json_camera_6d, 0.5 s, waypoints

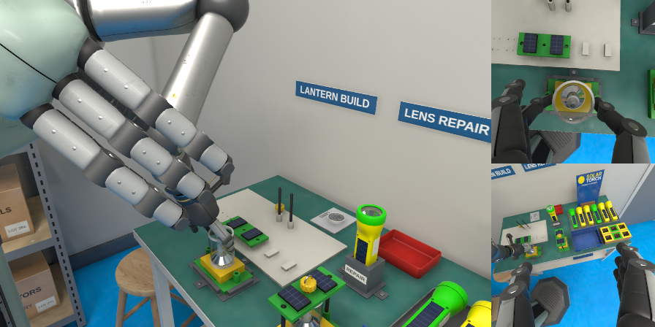R -72 -14 291, 60 51 61, 48 38 -79, 126, tips 0 -75 145, 23 74 147, 0 74 147, -23 74 147. L -60 167 813, 35 71 61, 60 33 -73, 57, tips 0 38 145, 23 -80 145, 0 -36 147, -23 -79 145. Base. Camera 587, -2 -91 -41
{"right": {"position": [-0.072, -0.014, 0.291], "rotation": [0.637, -0.770, 0.022, 0.483, 0.377, -0.790], "gripper": 0.126, "thumb": [0.000, -0.075, 0.145], "index": [0.023, 0.074, 0.147], "middle": [0.000, 0.074, 0.147], "ring": [-0.023, 0.074, 0.147]}, "left": {"position": [-0.060, 0.167, 0.813], "rotation": [0.718, -0.621, 0.315, 0.603, 0.328, -0.727], "gripper": 0.057, "thumb": [0.000, 0.038, 0.145], "index": [0.023, -0.080, 0.145], "middle": [0.000, -0.036, 0.147], "ring": [-0.023, -0.079, 0.145]}, "base": [0.000, 0.000, 0.000]}

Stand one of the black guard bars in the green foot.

{"right": {"position": [-0.072, -0.014, 0.291], "rotation": [0.637, -0.771, 0.023, 0.483, 0.376, -0.791], "gripper": 0.126, "thumb": [0.000, -0.075, 0.145], "index": [0.023, 0.074, 0.147], "middle": [0.000, 0.074, 0.147], "ring": [-0.023, 0.074, 0.147]}, "left": {"position": [-0.060, 0.168, 0.814], "rotation": [0.717, -0.621, 0.315, 0.603, 0.328, -0.727], "gripper": 0.070, "thumb": [0.000, 0.045, 0.145], "index": [0.023, -0.100, 0.131], "middle": [0.000, -0.044, 0.147], "ring": [-0.023, -0.100, 0.131]}, "base": [0.000, 0.000, 0.000]}
